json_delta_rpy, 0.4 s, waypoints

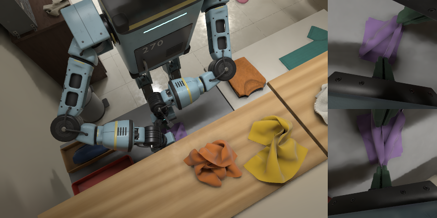R 431 -163 73, 19 29 -94, 12 94 32, 2. L 332 -123 64, 30 7 -95, -15 -98 -12, 2. Base. Camera 610 -234 1045, -35 13 -93, 47 88 -6

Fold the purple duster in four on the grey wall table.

{"right": {"position": {"x": -1.2, "y": -10.2, "z": -19.1}, "rotation": {"roll": 3.0, "pitch": 4.4, "yaw": 0.4}, "grip": 0.03}, "left": {"position": {"x": -0.5, "y": -8.6, "z": -15.0}, "rotation": {"roll": 1.1, "pitch": 4.0, "yaw": 0.1}, "grip": 0.03}, "base": {"forward": 0.1, "left": 0.0, "turn_left": 0.0}}
